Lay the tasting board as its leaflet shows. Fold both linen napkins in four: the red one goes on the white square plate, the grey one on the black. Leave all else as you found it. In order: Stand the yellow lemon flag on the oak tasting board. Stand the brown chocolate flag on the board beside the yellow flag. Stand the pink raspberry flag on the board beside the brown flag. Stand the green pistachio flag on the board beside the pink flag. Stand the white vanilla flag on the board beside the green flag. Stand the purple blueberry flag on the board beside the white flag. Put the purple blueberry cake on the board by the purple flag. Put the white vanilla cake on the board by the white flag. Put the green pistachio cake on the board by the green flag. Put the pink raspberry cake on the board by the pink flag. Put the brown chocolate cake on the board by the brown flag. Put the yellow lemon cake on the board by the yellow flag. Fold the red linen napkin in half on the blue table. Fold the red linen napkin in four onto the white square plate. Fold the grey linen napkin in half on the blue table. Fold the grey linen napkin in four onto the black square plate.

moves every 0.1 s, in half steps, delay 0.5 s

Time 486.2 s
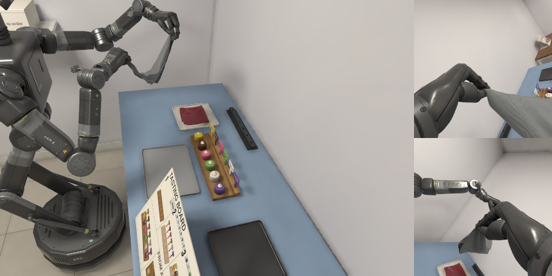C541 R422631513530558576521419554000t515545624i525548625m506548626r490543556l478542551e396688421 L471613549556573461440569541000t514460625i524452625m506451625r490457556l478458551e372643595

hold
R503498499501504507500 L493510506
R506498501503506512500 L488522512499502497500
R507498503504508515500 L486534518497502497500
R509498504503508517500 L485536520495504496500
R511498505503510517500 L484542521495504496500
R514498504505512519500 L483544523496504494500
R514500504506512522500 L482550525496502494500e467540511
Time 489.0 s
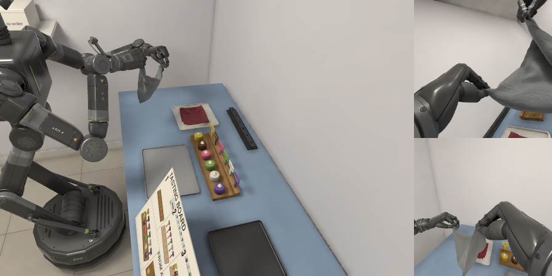C541 R436632518516562577585452521000t515545624i525548625m506548626r490543556l478542551e404680432 L456661574564553445459585535000t514460625i524452625m506451625r490457556l478458551e346678594

L500498496
R498498495
hold
hold
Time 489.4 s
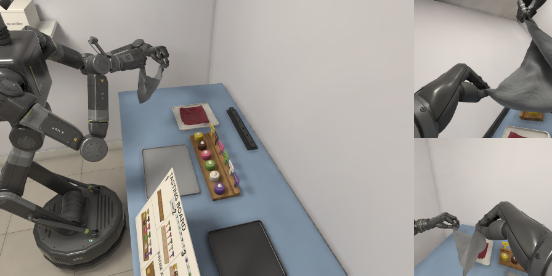C541 R436632518516562577585452521000t515545624i525548625m506548626r490543556l478542551e404680432 L456661574564554445459584535000t514460625i524452625m506451625r490457556l478458551e346678594

hold
hold
hold
hold
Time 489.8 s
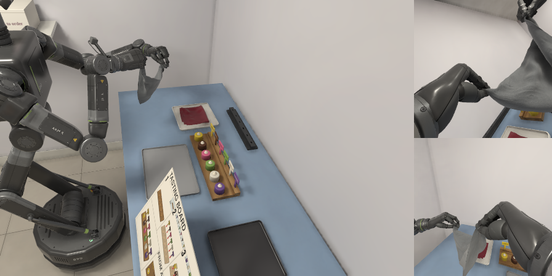C541 R436632518516562577585452521000t515545624i525548625m506548626r490543556l478542551e404680432 L456661574564554445459584535000t514460625i524452625m506451625r490457556l478458551e346678594

hold
Lt506462480
Lt504473487i497508496m499508494r499501502l500501501
Lt502499497i501487502m500489499r500502506l501503503
Lt501521499i501476501m500478500l501502507
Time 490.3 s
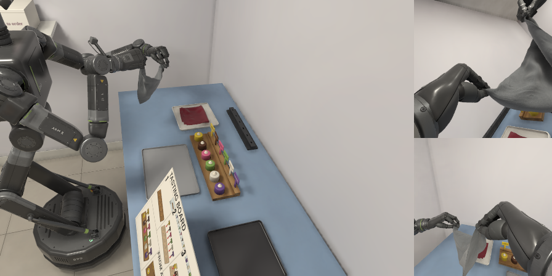C541 R436632518516562576585452521000t515545624i525548625m506548626r490543556l478542551e404680432 L456661574564554445459584535000t514460625i524452625m506451625r490457556l478458551e346678594

Lt501527500i499474500m500474501r500501507l500501504
Li499481499l500500502
Lt500509500i499492499m500492500r500501503l500500502
hold
Lr500500501
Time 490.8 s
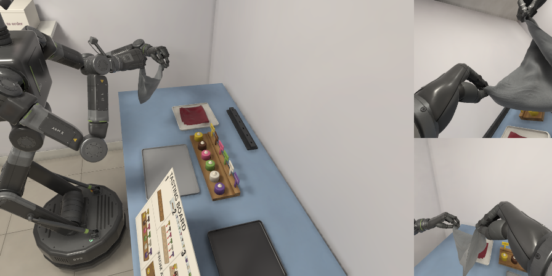C541 R436632518516562576585452521000t515545624i525548625m506548626r490543556l478542551e404680432 L456661574564554445459584535000t514459624i524449626m506448625r490459558l478459552e346678594

Lt500499500l500500501
hold
L492496503
L484494512l501500501
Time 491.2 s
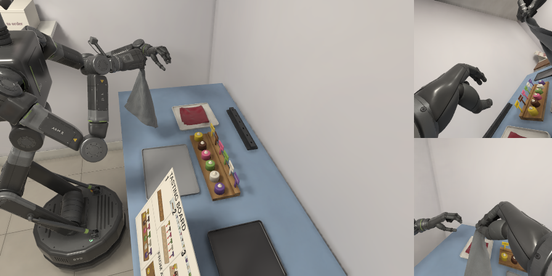C541 R436632518516562576585452521000t515545624i525548625m506548626r490543556l478542551e404680432 L456661574564554445459584535047t515484624i524423625m506423626r490460565l478461557e346678594

L476494520
L472494523
L472494525
L472494525
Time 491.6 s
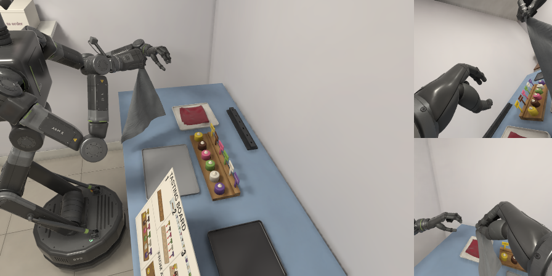C541 R436632518516562576585452521000t516545624i525548625m506548626r490543556l478542551e404680432 L456661574564554445459584535046t515484624i524423625m506422625r490460566l478461559e346678594

L475494522
L479496517
L487496510
hold
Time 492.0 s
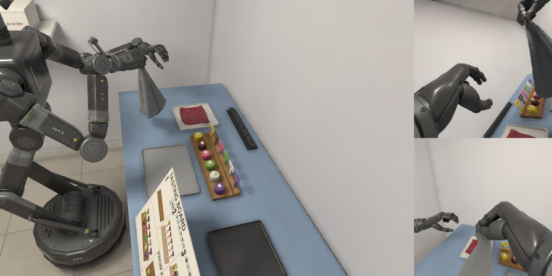C541 R436632518516562577585452521000t516545624i525548625m506548626r490543556l478542551e404680432 L452661578564554445459584535046t515484624i524423625m506422625r490460566l479461560e343678596

hold
hold
hold
hold
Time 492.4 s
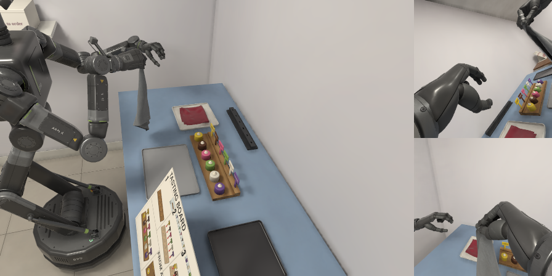C541 R436632518516562577585452521000t516545624i525548625m506548626r490543556l478542551e404680432 L447660583564554445459584535046t515484624i524423625m506422625r490460566l479461560e339678598

hold
hold
hold
hold
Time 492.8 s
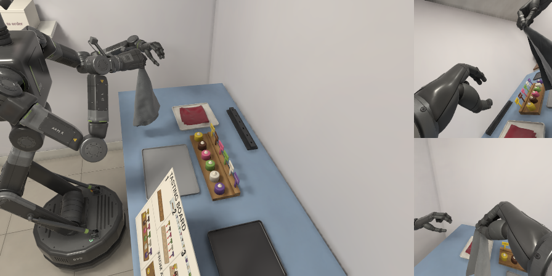C541 R436632518516562577585452521000t516545624i525548625m506548626r490543556l478542551e404680432 L447660583564554445459584535046t515484624i524423625m506422625r490460566l479461560e339678598

hold
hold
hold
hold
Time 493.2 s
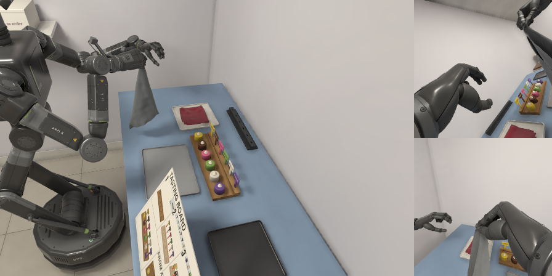C541 R436632518516562576585452521000t516545624i525548625m506548626r490543556l478542551e404680432 L447660583564554445459584535046t515484624i524423625m506422625r490460566l479461560e339678598

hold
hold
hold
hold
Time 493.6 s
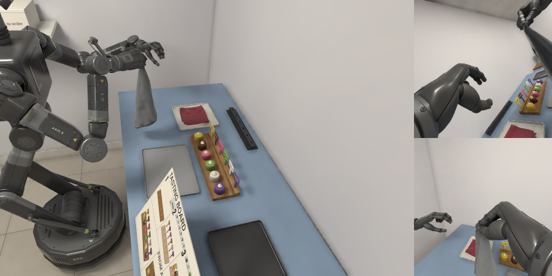C541 R436632518516562576585452521000t516545624i525548625m506548626r490543556l478542551e404680432 L447660583564554445459584535046t515484624i524423625m506422625r490460566l479461560e339678598

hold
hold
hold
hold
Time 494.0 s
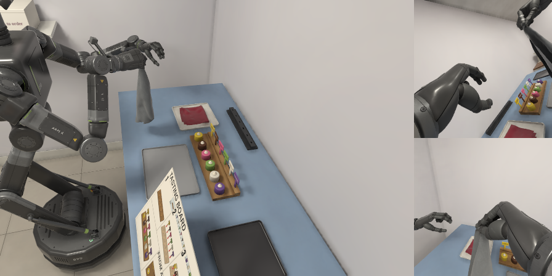C541 R436632518516562576585452521000t516545624i525548625m506548626r490543556l478542551e404680432 L447660583564554445459584535046t515484624i524423625m506422625r490460566l479461560e339678598

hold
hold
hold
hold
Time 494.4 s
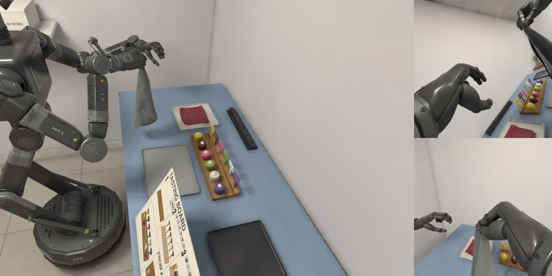C541 R436632518516562576585452521000t516545624i525548625m506548626r490543556l478542551e404680432 L447660583564554445459584535046t515484624i524423625m506422625r490460566l479461560e339678598

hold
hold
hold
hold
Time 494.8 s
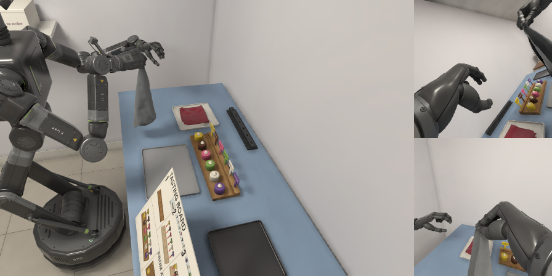C541 R436632518516562576585452521000t516545624i525548625m506548626r490543556l478542551e404680432 L447660583564554445459584535046t515484624i524423625m506422625r490460566l479461560e339678598

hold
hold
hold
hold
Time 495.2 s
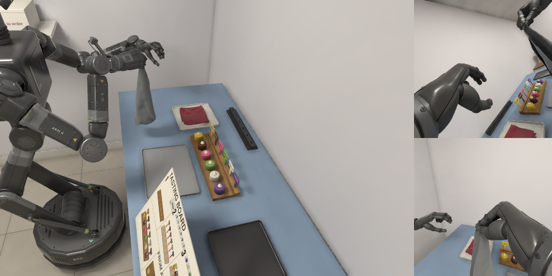C541 R436632518516562576585452521000t516545624i525548625m506548626r490543556l478542551e404680432 L447660583564554445459584535046t515484624i524423625m506422625r490460566l479461560e339678598

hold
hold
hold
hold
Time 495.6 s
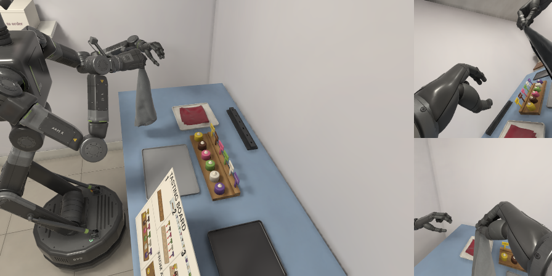C541 R436632518516562576585452521000t516545624i525548625m506548626r490543556l478542551e404680432 L447660583564554445459584535046t515484624i524423625m506422625r490460566l479461560e339678598

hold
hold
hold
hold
